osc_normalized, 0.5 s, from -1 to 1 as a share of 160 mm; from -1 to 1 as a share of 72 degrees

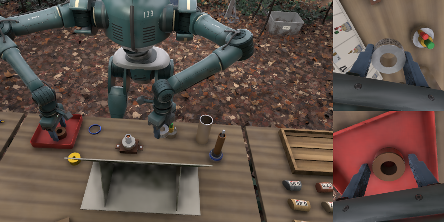R 408 -299 787, 0 1 -100, 100 -8 0, 68. L 449 140 885, -1 1 -100, -84 55 1, 50. Base. Camera 1048 154 1633, -69 0 -73, -4 100 4

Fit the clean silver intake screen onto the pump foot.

[0.135, 0.202, 0.558, 0.000, 0.000, 0.000, 0.01, -0.075, -0.727, 0.048, 0.000, 0.000, 0.000, 0.27, 0.000, 0.000, 0.000]
